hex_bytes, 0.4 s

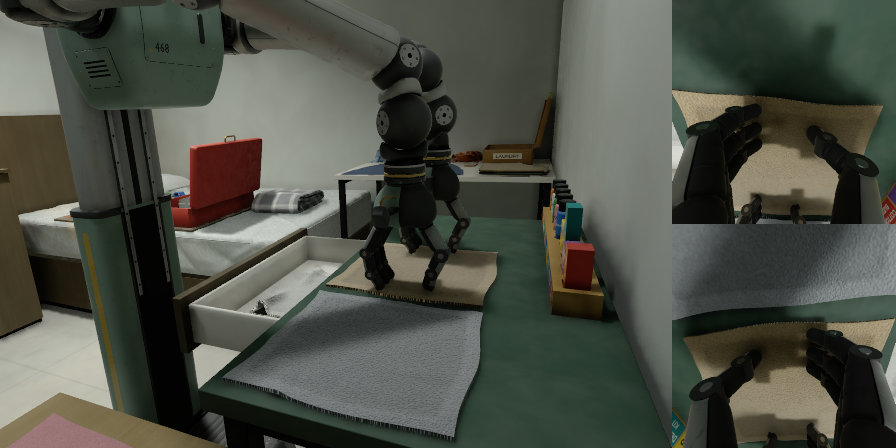R 95 250 614, 0 100 1, -90 0 44, 52, tips 0 -36 145, 23 34 147, 0 34 147, -23 34 147. L 171 246 769, -1 100 0, 90 1 -43, 52, tips 0 36 145, 23 -34 147, 0 -34 147, -23 -33 147. Base. Camera 1121, -1 25 97, 100 5 0

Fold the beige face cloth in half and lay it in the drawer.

80080881580080080095A8008008008008008008008008008007FC7F280B7FE81C80080080095B800800800800800800800800800800800800800800800
